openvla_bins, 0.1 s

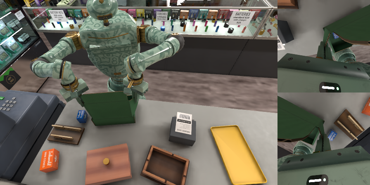R -281 55 729, 13 70 70, -74 54 -40, 2. L -15 34 730, 0 71 70, -82 -40 41, 2. Base. Camera 1601, -6 -63 -78

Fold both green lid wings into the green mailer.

131 126 130 126 138 139 0 125 127 129 126 118 119 0 128 128 128
